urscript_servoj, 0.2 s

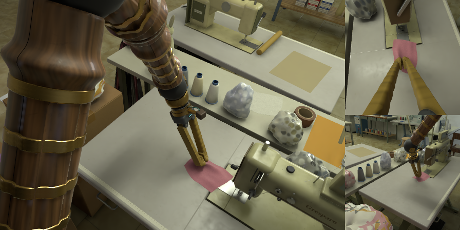R joints -13 29 118 -39 47 133, 726 9 812, 0 -47 -88, -100 0 0, 0. Camera 197 -171 1615, 59 36 -73, 57 -82 6
servoj([-0.2226, 0.5032, 2.0550, -0.6803, 0.8253, 2.3212])
rq_move(255)

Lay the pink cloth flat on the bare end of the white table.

servoj([-0.2705, 0.5102, 2.0384, -0.6472, 0.8454, 2.3368])
